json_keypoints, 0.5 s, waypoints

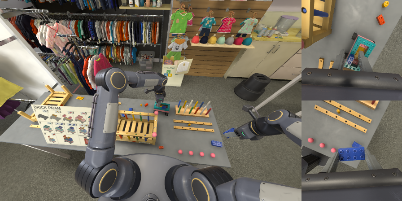R 303 -402 236, 23 12 -97, 49 -87 1, 63. L 529 -2 139, -5 0 -100, 98 21 -5, 33. Base. Camera 48 6 769, 62 6 -78, 10 -100 0
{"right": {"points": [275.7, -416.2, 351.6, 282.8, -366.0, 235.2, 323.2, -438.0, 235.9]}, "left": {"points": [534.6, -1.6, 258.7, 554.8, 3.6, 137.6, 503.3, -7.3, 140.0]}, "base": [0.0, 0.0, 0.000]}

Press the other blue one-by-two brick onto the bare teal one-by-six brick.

{"right": {"points": [276.1, -416.0, 351.6, 286.0, -371.1, 235.3, 320.6, -432.7, 235.9]}, "left": {"points": [533.8, 87.1, 246.1, 532.0, 106.5, 124.8, 497.7, 67.0, 130.4]}, "base": [0.0, -0.2, 0.000]}
